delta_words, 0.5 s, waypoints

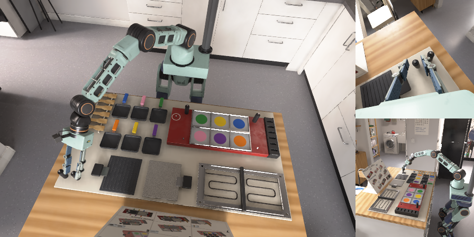R -392 814 300, -24 77 -59, -93 0 38, 42. Base. Camera 892, 3 82 57, 100 -4 0

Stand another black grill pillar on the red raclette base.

R down 24 tipaway 0 B500500500
